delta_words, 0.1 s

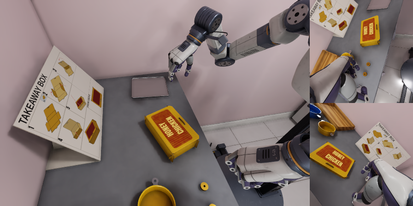R 104 397 534, 0 100 0, -87 0 -49, 40, tips 15 9 124, 15 84 125, 6 43 74, -9 40 65, -21 39 59. L 244 402 143, 28 95 -14, 86 -31 -41, 32, tips 15 -15 108, 16 -79 109, 6 -44 74, -10 -40 66, -21 -39 59. Base. Camera 593, 1 72 69, 100 -1 0

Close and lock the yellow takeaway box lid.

R up 4 away 5 tipaway 0 open 1t500500499i500500500m500500499r500500500l500500500 L right 0 tipaway 0 open 1t500500500i500499500m500500500r500500500l500500499 B500500500
